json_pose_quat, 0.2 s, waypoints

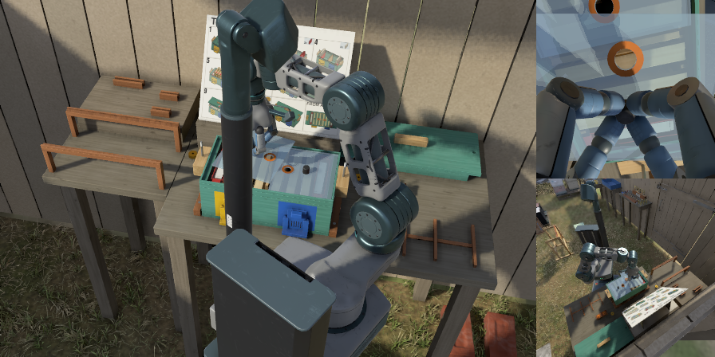R 247 404 195, 0 -1 -100, -89 45 0, 11, tips 0 -15 154, 15 0 153, 0 15 153, -15 0 153. Base. Camera -606 -364 1223, 54 46 -70, 66 -75 2
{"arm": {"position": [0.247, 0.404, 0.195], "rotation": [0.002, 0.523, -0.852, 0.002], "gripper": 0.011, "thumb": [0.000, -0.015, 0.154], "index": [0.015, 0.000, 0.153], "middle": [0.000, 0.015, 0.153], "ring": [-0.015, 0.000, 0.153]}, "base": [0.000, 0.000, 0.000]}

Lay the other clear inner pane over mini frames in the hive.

{"arm": {"position": [0.235, 0.429, 0.185], "rotation": [-0.001, 0.585, -0.811, -0.001], "gripper": 0.001, "thumb": [0.000, 0.003, 0.143], "index": [-0.016, 0.000, 0.131], "middle": [0.000, -0.016, 0.131], "ring": [0.016, 0.000, 0.131]}, "base": [0.000, 0.000, 0.001]}
